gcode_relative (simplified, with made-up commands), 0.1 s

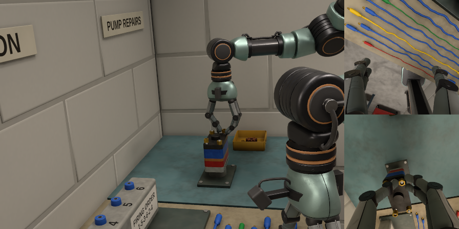R 447 -470 143, 0 0 -100, -81 58 0, 12, tips 0 -15 145, 12 14 147, -12 15 146. L 545 237 162, 0 0 -100, 0 -100 0, 126, tips 0 75 145, 12 -74 147, -12 -74 147. Base. Camera 789 687 521, -15 -95 -26, -98 18 -8

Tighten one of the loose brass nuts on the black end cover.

T1 G91 G1 X0.3 Y-0.3 Z0.4 A0.0 B0.0 C0.0 S5.6
T1 M100 (index) 0.0 -2.5 0.1
T1 M100 (middle) 0.0 -1.7 0.1
